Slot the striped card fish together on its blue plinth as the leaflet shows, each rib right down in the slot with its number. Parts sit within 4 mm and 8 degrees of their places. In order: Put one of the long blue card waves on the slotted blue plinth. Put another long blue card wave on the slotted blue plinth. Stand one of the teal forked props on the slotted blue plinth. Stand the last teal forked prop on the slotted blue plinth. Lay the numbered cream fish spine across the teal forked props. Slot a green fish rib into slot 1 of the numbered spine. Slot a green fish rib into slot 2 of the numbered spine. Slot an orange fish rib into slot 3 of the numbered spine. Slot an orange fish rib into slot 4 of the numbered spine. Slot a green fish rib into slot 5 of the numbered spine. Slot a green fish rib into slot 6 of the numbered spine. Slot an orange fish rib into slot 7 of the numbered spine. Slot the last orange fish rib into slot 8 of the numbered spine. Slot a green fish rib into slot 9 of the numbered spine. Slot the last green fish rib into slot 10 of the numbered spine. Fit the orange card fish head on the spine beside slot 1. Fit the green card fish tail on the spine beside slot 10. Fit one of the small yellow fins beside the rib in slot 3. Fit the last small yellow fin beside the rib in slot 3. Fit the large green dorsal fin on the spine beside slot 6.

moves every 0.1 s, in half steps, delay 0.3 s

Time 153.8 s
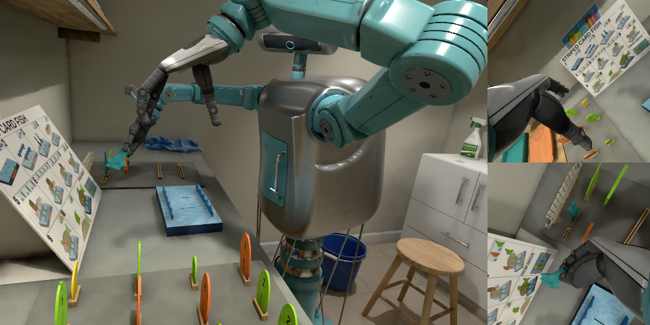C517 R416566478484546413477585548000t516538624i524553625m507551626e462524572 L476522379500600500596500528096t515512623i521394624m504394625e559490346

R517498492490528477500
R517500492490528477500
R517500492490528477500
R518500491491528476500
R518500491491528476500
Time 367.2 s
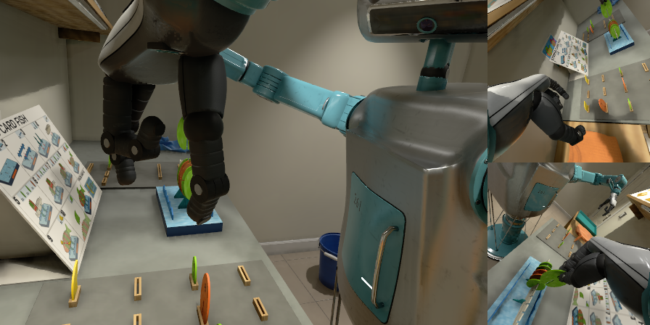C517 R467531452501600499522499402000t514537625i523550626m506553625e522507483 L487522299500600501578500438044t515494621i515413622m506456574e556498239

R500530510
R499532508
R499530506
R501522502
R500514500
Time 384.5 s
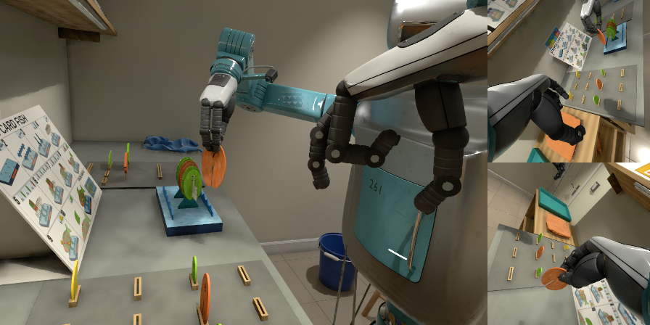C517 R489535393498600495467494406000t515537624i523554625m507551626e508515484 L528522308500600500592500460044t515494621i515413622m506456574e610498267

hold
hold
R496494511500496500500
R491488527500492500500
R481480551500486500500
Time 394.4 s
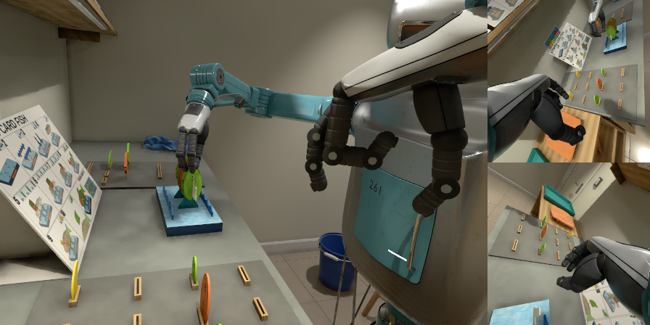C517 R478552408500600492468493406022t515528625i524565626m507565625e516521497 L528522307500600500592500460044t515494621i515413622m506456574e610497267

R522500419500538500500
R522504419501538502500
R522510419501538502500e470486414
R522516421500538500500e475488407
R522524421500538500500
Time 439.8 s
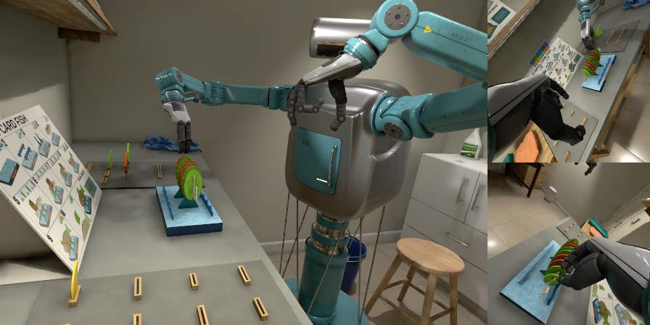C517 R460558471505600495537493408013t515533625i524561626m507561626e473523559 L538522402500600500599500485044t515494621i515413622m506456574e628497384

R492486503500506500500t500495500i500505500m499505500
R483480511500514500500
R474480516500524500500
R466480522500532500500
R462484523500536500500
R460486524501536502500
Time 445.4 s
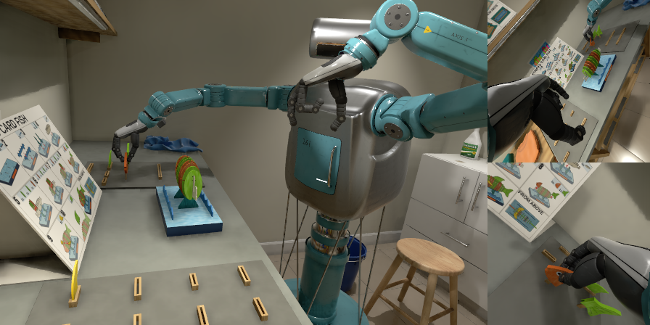C517 R406579503493600498404493472004t515536625i524555625m506555625e474524571 L538522402500600500599500485044t515494621i515413622m506456574e628497384

R498468501
R500464500
R502458499
R505450496
R510438490
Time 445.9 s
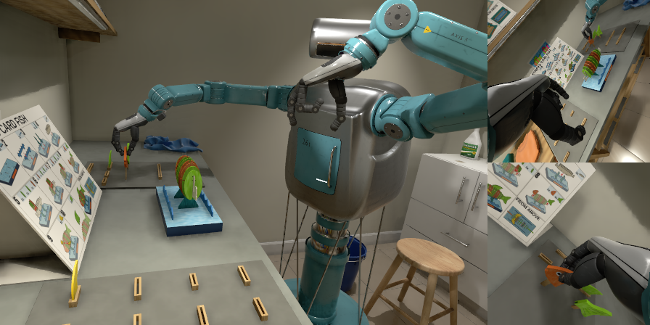C517 R406572503493600498404493472004t515536625i524555625m506555625e474521571 L538522402500600500599500485044t515494621i515413622m506456574e628497384

R521424478498498501500
R534416468498498504500e501460492
R541412462499498506500
R546416456499498506500
R555434446498498504500
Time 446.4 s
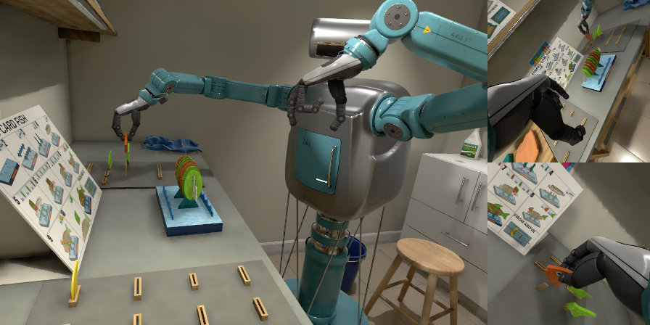C517 R409556499492600497404492472004t515536625i524555625m506555625e474514570 L538522402500600500599500485044t515494621i515413622m506456574e628497384

R564452439497498505500
R573474432496498508500
R577490426497498510500e499486457
R580500424497498510500e501484453
R581502423496498508500
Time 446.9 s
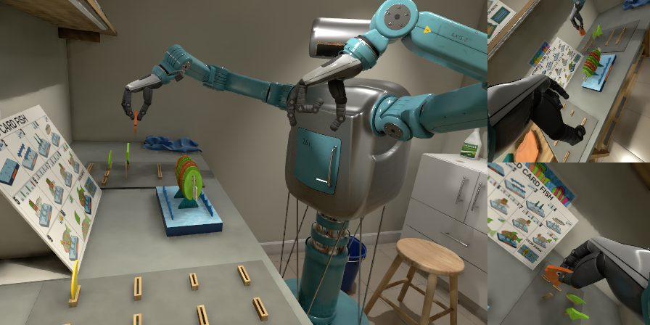C517 R423539486487599495406486470004t515536625i524555625m506555625e474507564 L538522402500600500599500485044t515494621i515413622m506456574e628497384

R581500423496498508500
R581502423496498508500
R581500423496496508500e512488429
R583500424497496510500
R581500425496498511500
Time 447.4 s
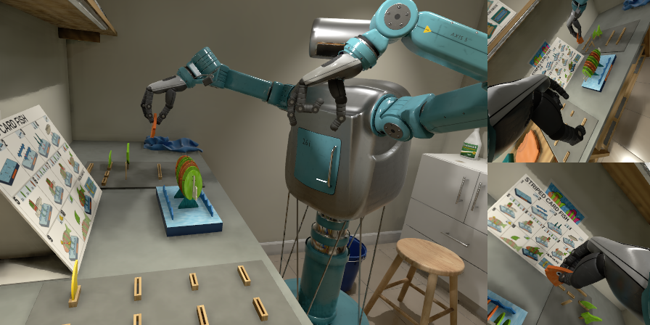C517 R444538465479597492408477469004t515536625i524555625m506555625e475505548 L538522402500600500599500485044t515494621i515413622m506456574e628497384

R581502423495498509500
R581500423496498508500e536496413
R580502424497498510500e542492415
R576508429497498510500e545498421
R567518437496496508500e544508427
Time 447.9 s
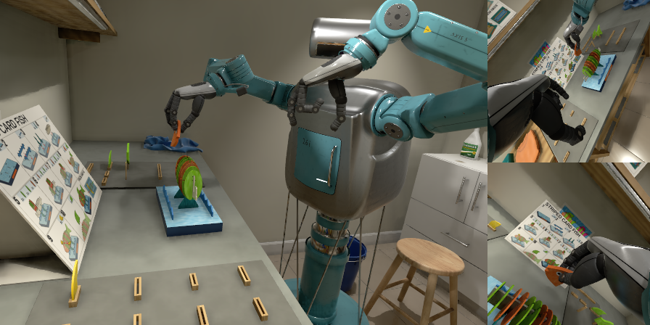C517 R465538445470595488411468468004t515536625i524555625m506555625e481503527 L538522402500600500599500485044t515494621i515413622m506456574e628497384

R550538453497498505500e531518450
R530556474498498504500e516530469
R513560487e504546482
R503556495e497552492
R500540500e496538498
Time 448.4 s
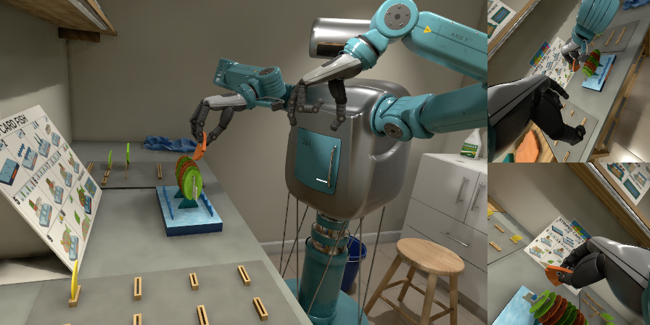C517 R481544429464592485414461468004t515536625i524555625m506555625e490506511 L538522402500600500599500485044t515494621i515413622m506456574e628497384

R501522502
hold
R500504500
Rt501506499i500499500
hold
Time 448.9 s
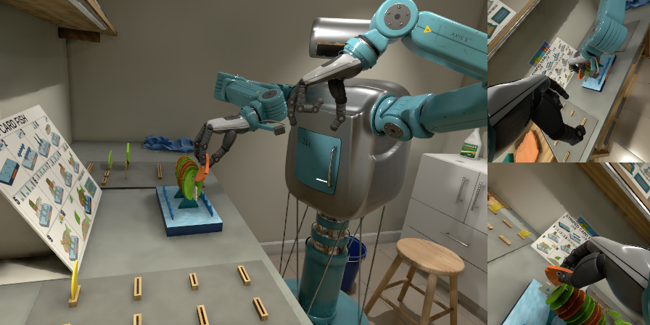C517 R482554428464592485414461467004t515536625i524555625m506555625e490514509 L538522402500600500599500485044t515494621i515413622m506456574e628497384

hold
hold
R500504503498502501500
R499508506497502502500e495516504
R499510506497502502500
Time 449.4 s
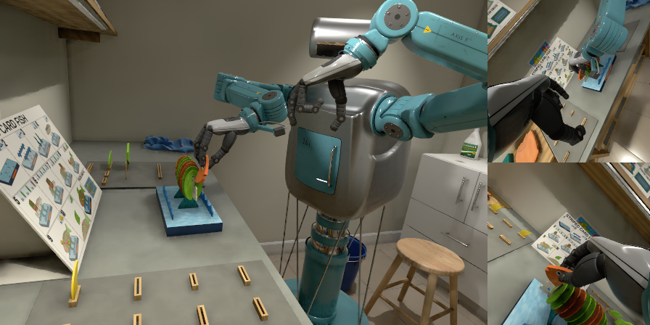C517 R482554428464592485414461467004t515537625i524556626m506555625e490514510 L538522402500600500599500485044t515494621i515413622m506456574e628497384

R500510503497502502500
R498506501
R497504500
R493502498503500498500
R490500497504500492500
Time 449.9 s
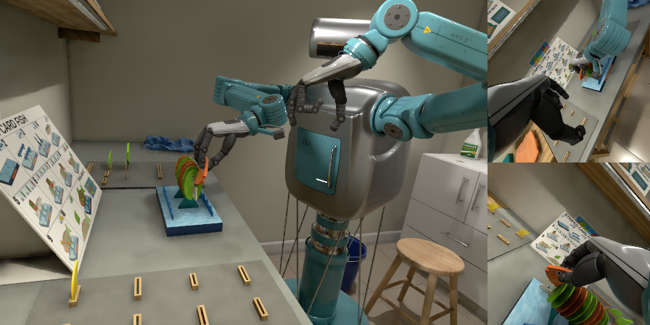C517 R482556429462591484414458470004t515537625i524556626m506555625e489517510 L538522402500600501599500485044t515494621i515413622m506456574e628497384

R488498494506500482500
R482496494509498473500
R479496493511498468500
R481498492512500470500
R487500493510500474500
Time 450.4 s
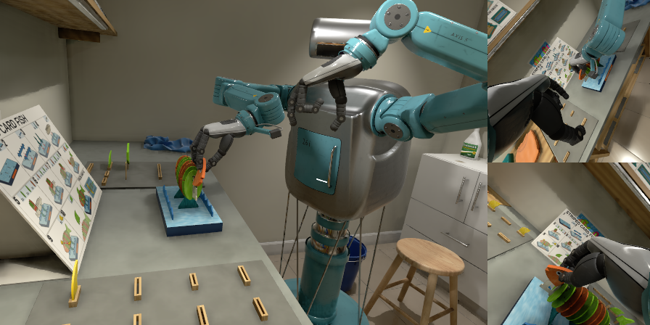C517 R481557428467594486412465469004t515537625i524556626m506555625e489517510 L538522402500600500599500485044t515494621i515413622m506456574e628497384

R492502496508500481500
R494502499504498489500
hold
hold
hold
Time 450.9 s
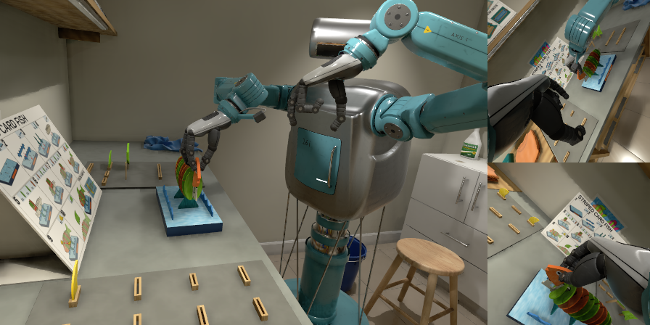C517 R477557427492600495406491466004t515537625i524556626m506555625e489517510 L538522402500600500599500485044t515494621i515413622m506456574e628497384

R500500500
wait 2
R500496500
R500492500
R504492502498502507500
R510492503496502514500
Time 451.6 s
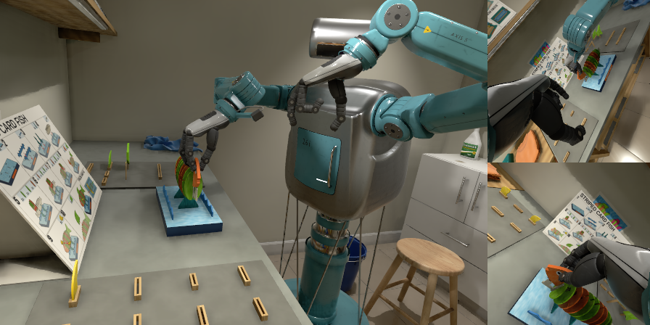C517 R477557427493600495407492465004t515537625i524556626m506555625e489517510 L538522402500600500599500485044t515494621i515413622m506456574e628497384

R515496506492500522500
R519498508488500527500e497494505
R520504509488500530500
R519504508490500529500
R517504505492500522500i499497499m500499500
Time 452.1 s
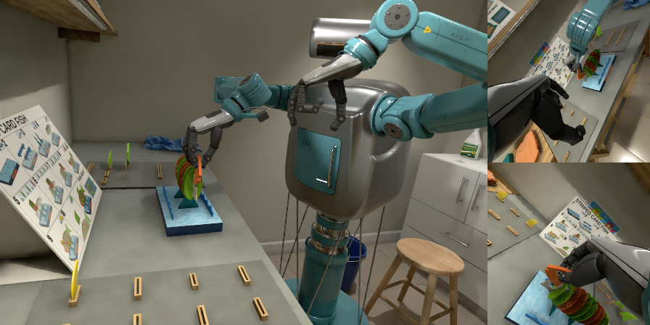C517 R479555428481598491408479466004t515537625i524556626m506555625e489516511 L538522402500600501599500485044t515494621i515413622m506456574e628497384

R511502504494500515500
R506500501496500508500
R501500502
R500500500
hold
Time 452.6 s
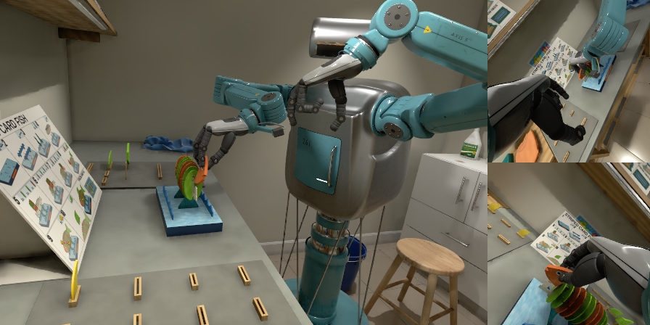C517 R482555429462591484414459469004t515537625i524556626m506556626e489516510 L538522402500600501599500485044t515494621i515413622m506456574e628497384

hold
R500506500501502502500
R500510500502502503500
R502510499502502503500e503518495
R500510500e502522496
R497508500501500502500e502516496
